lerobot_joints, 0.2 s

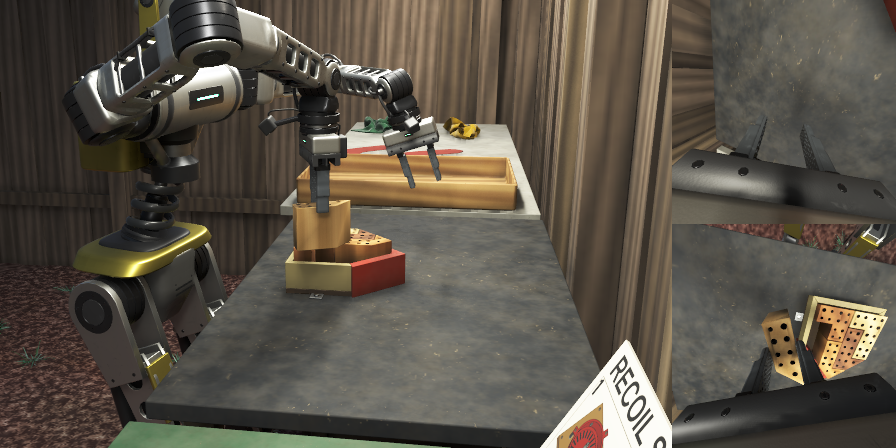R joints 118 22 -111 115 -69 72 50, 347 -44 188, 0 -1 -100, -57 82 -1, 33. L joints 85 78 -85 119 -108 81 -37, 426 362 151, 30 11 -95, -93 -18 -32, 47. Torso joints 440. Base. Camera 821 -1196 505, -35 90 -27, 93 36 -1
{"right_j1.pos": 118.2, "right_j2.pos": 21.7, "right_j3.pos": -110.7, "right_j4.pos": 114.9, "right_j5.pos": -69.4, "right_j6.pos": 71.7, "right_j7.pos": 50.1, "right_grip.pos": 30, "left_j1.pos": 85.0, "left_j2.pos": 78.2, "left_j3.pos": -85.4, "left_j4.pos": 118.6, "left_j5.pos": -107.7, "left_j6.pos": 81.1, "left_j7.pos": -36.9, "left_grip.pos": 43, "t1.pos": 440.4, "forward.pos": 0.0, "left.pos": 0.0, "turn_left.pos": 0.0}

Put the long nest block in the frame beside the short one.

{"right_j1.pos": 118.3, "right_j2.pos": 12.9, "right_j3.pos": -110.8, "right_j4.pos": 108.4, "right_j5.pos": -66.6, "right_j6.pos": 69.5, "right_j7.pos": 65.8, "right_grip.pos": 21, "left_j1.pos": 85.8, "left_j2.pos": 78.3, "left_j3.pos": -86.4, "left_j4.pos": 118.6, "left_j5.pos": -107.6, "left_j6.pos": 80.8, "left_j7.pos": -36.9, "left_grip.pos": 43, "t1.pos": 440.7, "forward.pos": -0.1, "left.pos": -0.1, "turn_left.pos": 0.0}
